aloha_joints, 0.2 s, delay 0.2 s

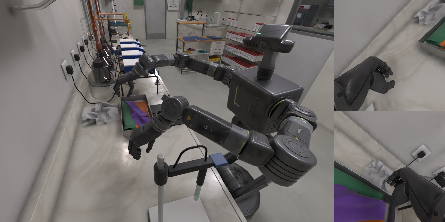R joints 109 43 -90 78 -114 60 -139, 692 -259 104, 20 0 -98, 98 0 20, 34, tips 15 23 124, 21 72 125, 4 72 125, -13 72 122, -28 74 109. L joints 109 35 -88 81 75 -70 39, 644 159 92, 1 -1 -100, -99 17 -1, 15, tips 15 -32 124, 21 -62 125, 4 -62 125, -13 -63 122, -27 -65 110. Torso joints 208. Base. Camera 675 561 547, -23 -79 -57, -96 26 2
[1.902, 0.612, -1.529, 1.410, 1.311, -1.222, 0.681, 0.16, 0.015, -0.032, 0.124, 0.021, -0.062, 0.125, 0.004, -0.062, 0.125, -0.013, -0.063, 0.122, -0.027, -0.065, 0.110, 1.904, 0.751, -1.573, 1.368, -1.982, 1.055, -2.419, 0.35, 0.015, 0.023, 0.124, 0.021, 0.072, 0.125, 0.004, 0.072, 0.125, -0.013, 0.072, 0.122, -0.028, 0.074, 0.109, 0.208, 0.000, 0.000, 0.000]

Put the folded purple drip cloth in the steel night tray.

[1.902, 0.612, -1.529, 1.409, 1.311, -1.222, 0.681, 0.16, 0.015, -0.031, 0.124, 0.021, -0.062, 0.125, 0.004, -0.062, 0.125, -0.013, -0.063, 0.122, -0.027, -0.065, 0.110, 1.892, 0.779, -1.577, 1.405, -1.980, 1.060, -2.409, 0.35, 0.015, 0.022, 0.124, 0.021, 0.071, 0.125, 0.004, 0.071, 0.125, -0.013, 0.072, 0.122, -0.028, 0.074, 0.109, 0.208, 0.000, 0.000, 0.000]
